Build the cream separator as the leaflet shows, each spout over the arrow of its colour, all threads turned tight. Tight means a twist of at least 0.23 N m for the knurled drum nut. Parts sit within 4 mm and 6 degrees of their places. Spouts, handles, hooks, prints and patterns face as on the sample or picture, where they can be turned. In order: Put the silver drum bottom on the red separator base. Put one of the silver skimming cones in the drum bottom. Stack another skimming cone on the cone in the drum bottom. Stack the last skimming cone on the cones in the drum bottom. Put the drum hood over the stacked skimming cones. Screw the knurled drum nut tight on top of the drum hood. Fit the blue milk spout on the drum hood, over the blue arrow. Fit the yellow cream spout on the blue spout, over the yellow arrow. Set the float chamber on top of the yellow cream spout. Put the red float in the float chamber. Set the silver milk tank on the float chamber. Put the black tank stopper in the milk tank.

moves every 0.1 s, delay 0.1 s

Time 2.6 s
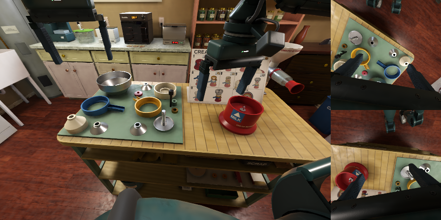C540 R533545323501600500403501474110e603503296 L445526335499600500403499475110e411485270 E485540

hold
R500498500 L500498500
R500491500e500491500 L500491500e500491500
R500483500e500482500 L500483500e500482500
R500477500e500478500 L500477500e500478500
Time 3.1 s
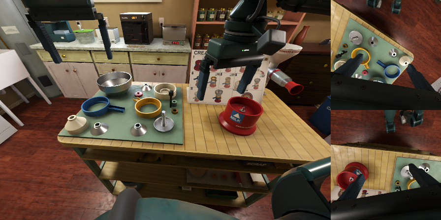C540 R533545322501600500403501474110e602503296 L445526335499600500403499475110e411485270 E485540

R500473500e499477500 L500474500e502478500
R500476500e499478500 L500476500e501479500
R500480500e500480500 L500479500e500480500
R500481500e500480500 L500481500e500480500
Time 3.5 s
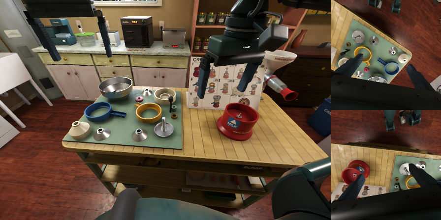C540 R533543322501600500403501474110e602503296 L445524335499600500403499475110e411486270 E485540

R500481500e500480500 L500481500e500480500
R500483500e501481500 L500483500e499480500
R500490500e501485501 L500490500e497484500
hold
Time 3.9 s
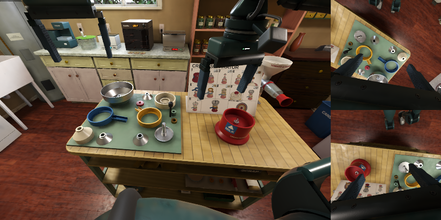C540 R533544323501600500403501474110e602504296 L445525335499600500403499475110e411486270 E485540

hold
hold
hold
hold
L500499500 B500500498
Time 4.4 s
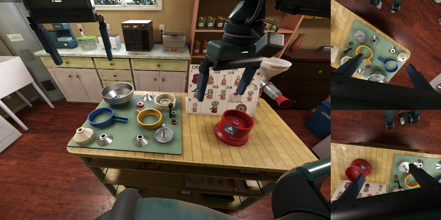C540 R533545323501600500403501474110e603503296 L445526335499600500403499475110e411485270 E485540

B501500492
B502499482
B504499472
B505498463
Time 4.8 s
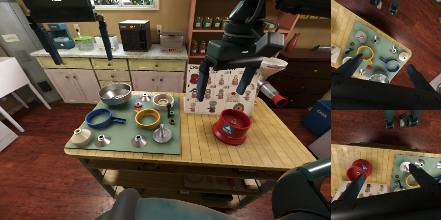C540 R533545323501600500403501474110e603503296 L445526335499600500403499475110e411485270 E485540

B506498454
B507498446
B507497439
B508497433
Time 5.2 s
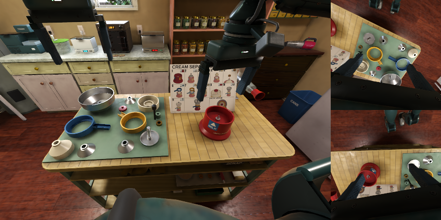C540 R533545323501600500403501474110e603503296 L445526335499600500403499475110e411485270 E485540

B509496428
B509496425
B509496422
B510497421
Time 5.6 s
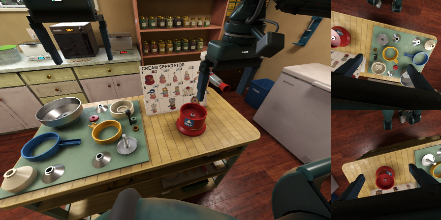C540 R533545323501600500403501474110e603503296 L445526335499600500403499475110e411485270 E485540

B510497421
B509496423
B509496425
B509497430
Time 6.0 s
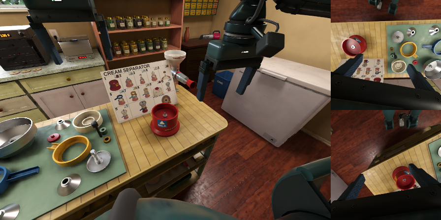C540 R533545323501600500403501474110e603503296 L445526335499600500403499475110e411485270 E485540

B508497434
B507497440
B507498447
B506498455
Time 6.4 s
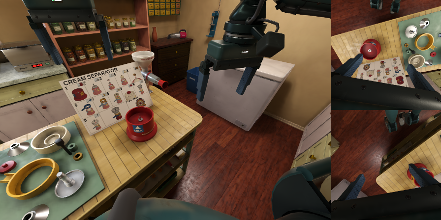C540 R533545323501600500403501474110e603503296 L445526335499600500403499475110e411485270 E485540

B504498464
B503499474
B502500483
hold
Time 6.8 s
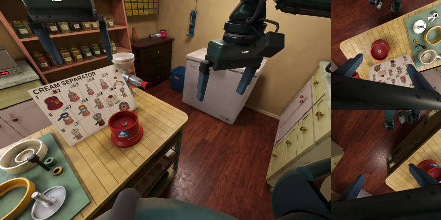C540 R533545323501600500403501474110e602503296 L445526335499600500403499475110e410485270 E485540

hold
hold
hold
hold
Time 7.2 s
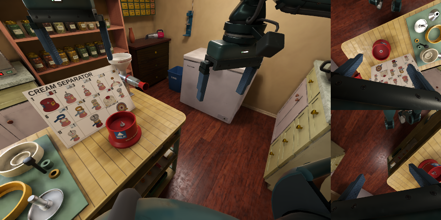C540 R533545323501600500403501474110e603503296 L445526335499600500403499475110e411485270 E485540

E501500
E516503
E543508
E577513
E606518
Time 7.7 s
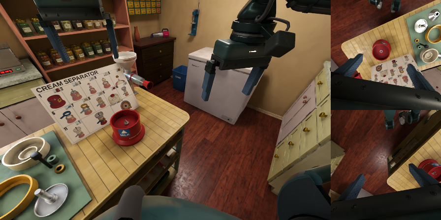C541 R539545320501600500402501481110e606503289 L452526338499600500402499481110e413485276 E489541

E622521
E621521
E602518
E569512
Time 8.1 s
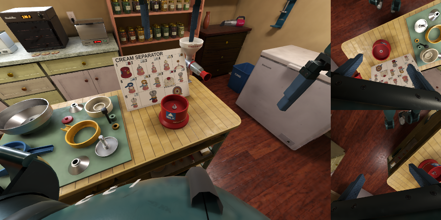C546 R575544291501600500404501529110e620501232 L506524348499600501404499529110e443484310 E517546

hold
hold
hold
hold
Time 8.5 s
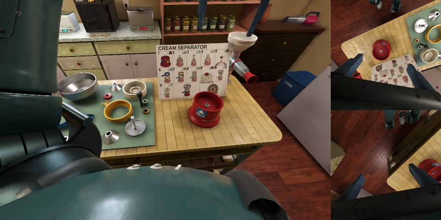C548 R586543272501600500414501550110e617501204 L533524343499600501414499551110e462483321 E530548

hold
hold
L499501500500500500460
L493506499500498500460
L484513499499495500460
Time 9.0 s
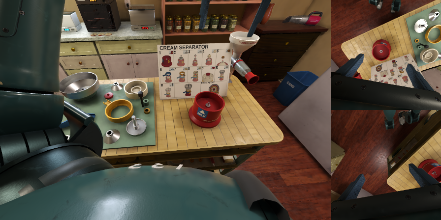C548 R587543271501600500414501551110e616501203 L533524342499600501414499551102e463483322 E531548

L474521499499493500460
L467527499499491501460
L462531498498489501460
L461532497498489501467e461506503
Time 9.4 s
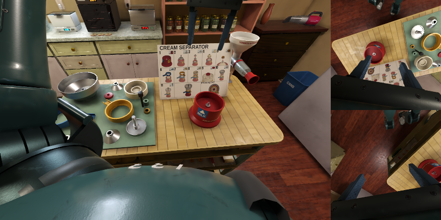C548 R587543271501600500414501551110e617501203 L523533342499600500409499542071e451484324 E531548

L461533497498489501500e461509502
L462532497498489500500e461520508
L461533498498489500500e460525508
L461533498498489501500e461529507
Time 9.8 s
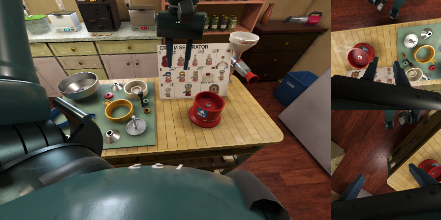C548 R587543271501600500414501551110e616501203 L503549341499600497403500524038e433490327 E531548

L462532497498489501500e461535507
L462532497498489501500e461537503
L461533498498489500500e461538497
L461533498498489500500e462537492
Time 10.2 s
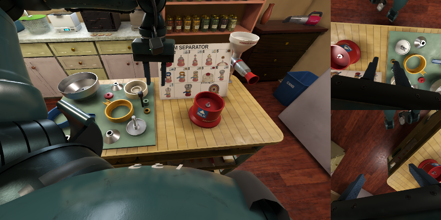C548 R587543271501600500414501551110e617501203 L486564340499600494400500507038e415505329 E531548

L463533497498489500500e464538489
L464534497499490501500e467541487
L467535498499491501500
L472536499499492500500
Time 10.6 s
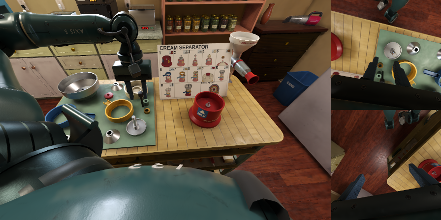C548 R587543271501600500414501551110e617501203 L470579339501600492400500491038e399522324 E531548

L479536499499494500500
L484535499499496500500
L492527499500498500500
L497518500500499500500
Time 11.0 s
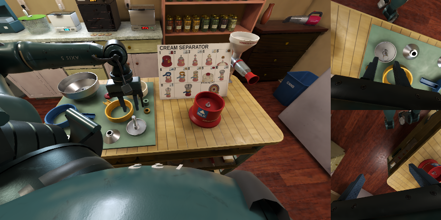C548 R587543271501600500414501551110e617501203 L461595339502599490402500482038e391533318 E531548

L499509500
hold
hold
L500508502
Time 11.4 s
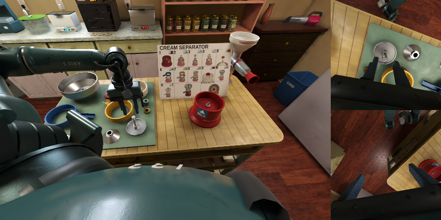C548 R587543271501600500414501551110e617501203 L461598339502599490402500482038e390534317 E531548

L500518503
L500525503
L500527502e504506506
L500525501e503508505
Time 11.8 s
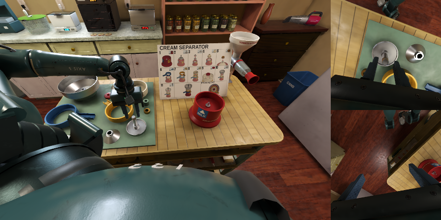C548 R587543271501600500414501551110e616501203 L461606340502599490402500482038e392534319 E531548

L500522500
L500516500
L500509500
L500504500
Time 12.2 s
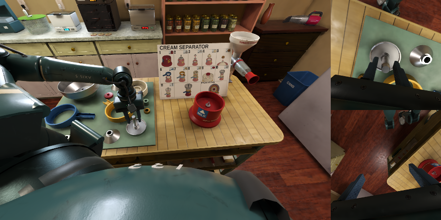C548 R587543271501600500414501551110e616501203 L461615340502599490402500482038e393536321 E531548

hold
hold
L500500500500500500462
hold
hold
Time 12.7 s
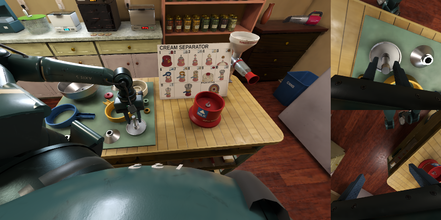C548 R587543271501600500414501551110e616501203 L461615340502599490402500482036e393536321 E531548

hold
hold
hold
hold
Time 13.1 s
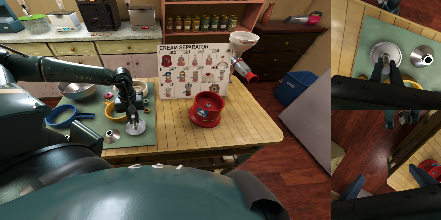C548 R587543271501600500414501551110e616501203 L461615340502599490402500482017e393536321 E531548

hold
L500490500
L502479501
L508467502
L516459504
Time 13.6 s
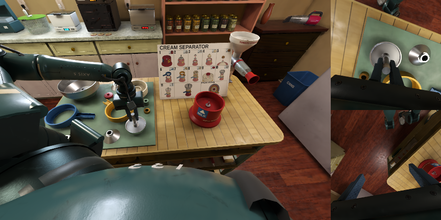C548 R587543271501600500414501551110e617501203 L462609340502599490402500482017e393536320 E531548

L527459507
L537467510
L544477511
L548483512
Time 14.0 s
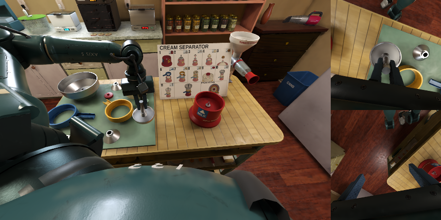C548 R587543271501600500414501551110e616501203 L475593344502599490402500482017e400531327 E531548

L550487513e546482525
L550488513
L550488513
L550489513
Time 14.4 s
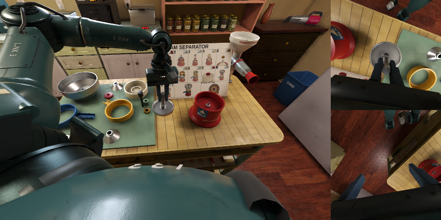C548 R587543271501600500414501551110e616501203 L494588348502599490402500482017e420523338 E531548

L550490513
L550490513501500500500
L550489513
L550489513
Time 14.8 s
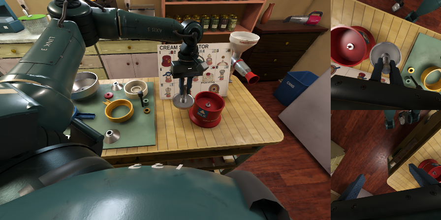C548 R587543271501600500414501551110e616501203 L519583355501599490402500482017e443521343 E531548

L549491513e552497496
L548494513
L544501512
L538508511
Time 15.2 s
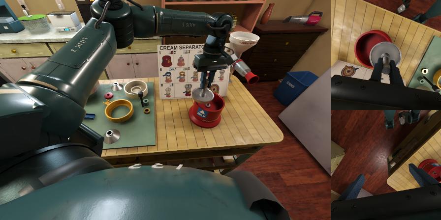C548 R587543271501600500414501551110e616501203 L541581360501599490402500482017e466521342 E531548

L523512508
L509513504
L501508502
L499502501
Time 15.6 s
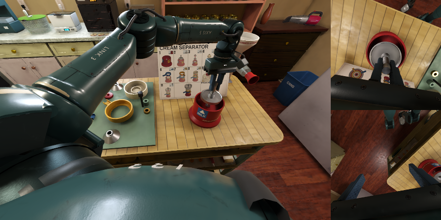C548 R587543271501600500414501551110e616501203 L550586362502599490402500482017e480526338 E531548

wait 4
L499499500
hold
hold
hold
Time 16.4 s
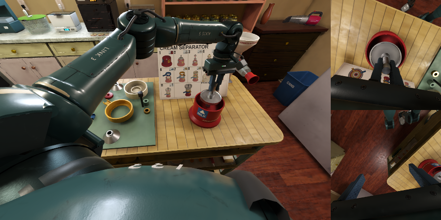C548 R587543271501600500414501551110e616501203 L549586362502599490402500482017e480526338 E531548

L499504498
L499509497
L499511497
L500509498
L500506499
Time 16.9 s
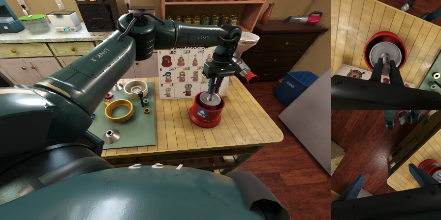C548 R587543271501600500414501551110e616501203 L549590361502599490402500482017e479528339 E531548

L500505499
L500505499
L500506500
L500506500
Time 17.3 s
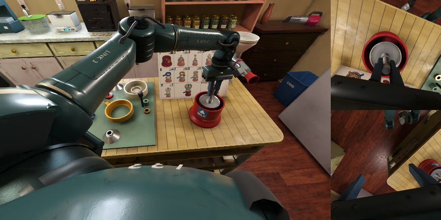C548 R587543271501600500414501551110e616501203 L549593361502599490402500482017e479529339 E531548

L500506500
L500505500
L500505500
hold
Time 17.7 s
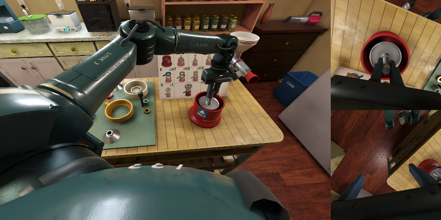C548 R587543271501600500414501551110e616501203 L549596361502599490402500482017e479531339 E531548

hold
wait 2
L500500499500500500510
L500499499500500500514
hold
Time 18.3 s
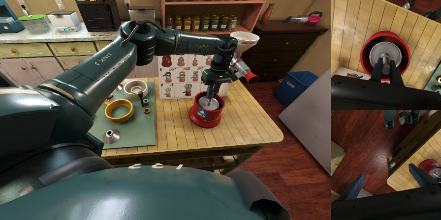C548 R587543271501600500414501551110e616501203 L549596361502599490402500482021e479531339 E531548

hold
hold
L499499500
L500490500
L500479500
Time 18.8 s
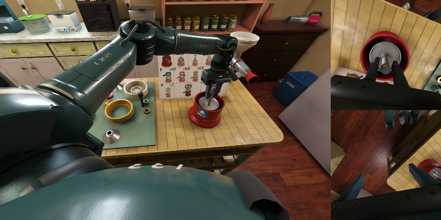C548 R587543271501600500414501551110e616501203 L549595361502599490402500482031e479531339 E531548

L500466500
L498458500
L487461497500499500500
L473471492500498500514
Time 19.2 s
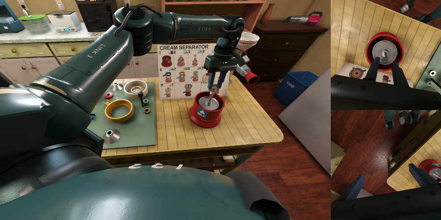C548 R587543271501600500414501551110e616501203 L548580361502600490402500482031e478524339 E531548

L460491489500498500500e454485509
L453509487500497501500
L451518486500497501500
L451519486500497500500
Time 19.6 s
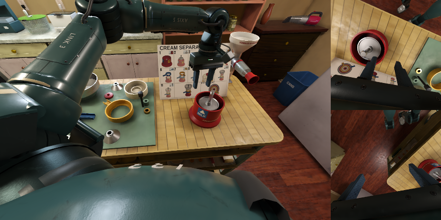C548 R587543271501600500414501551110e617501203 L530578356502600491402500478045e460518342 E531548

L452518486500497500500
L452518486500497501500
L451518486500498501500
L451518486500498500500e453507489
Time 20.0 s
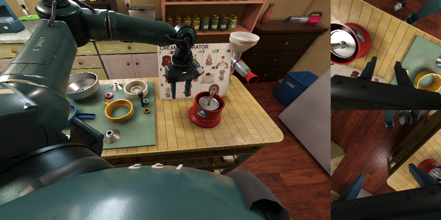C548 R587543271501600500414501551110e617501203 L509586350502600492404500474045e437521342 E531548

L451518486500497501500
L451518486500497501500
L451518486500497501500
L452518486500497501500
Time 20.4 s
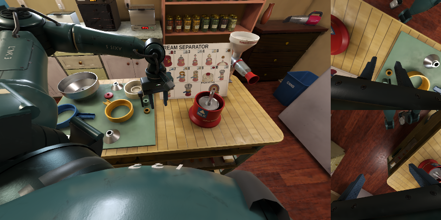C548 R587543271501600500414501551110e616501203 L487594344503600493405500469045e416525336 E531548

L452518486500497500500
L451518486500497500500
L452518486501497501500
L452518486501497501500
